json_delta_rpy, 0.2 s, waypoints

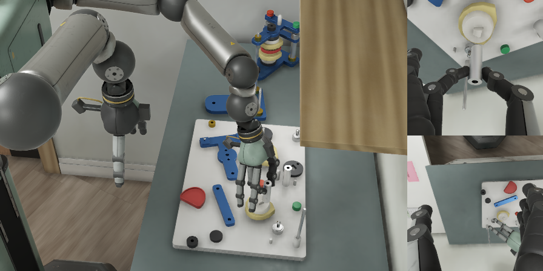R 351 -135 379, 0 0 -100, 0 100 0, 126, tips 0 -75 145, 23 74 147, 0 74 147, -23 74 147. L 658 6 143, 31 -22 -93, 59 81 1, 13, tips 0 17 144, 23 -80 144, 0 -14 146, -23 -89 140. Base. Camera 585 -939 1223, -6 72 -70, 100 9 0

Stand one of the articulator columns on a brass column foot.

{"right": {"position": {"x": -0.1, "y": 0.0, "z": 0.0}, "rotation": {"roll": -0.1, "pitch": -0.1, "yaw": 0.0}}, "left": {"position": {"x": -3.2, "y": 51.9, "z": 7.0}, "rotation": {"roll": 0.0, "pitch": 0.1, "yaw": 4.0}, "grip": 0.00, "thumb": {"thumb_x": 0.0, "thumb_y": -15.2, "thumb_z": -6.5}, "index": {"index_x": 0.0, "index_y": 1.1, "index_z": 0.6}, "middle": {"middle_x": 0.0, "middle_y": 22.1, "middle_z": -10.6}, "ring": {"ring_x": 0.0, "ring_y": 0.1, "ring_z": 0.3}}, "base": {"forward": 0.0, "left": 0.1, "turn_left": 0.0}}
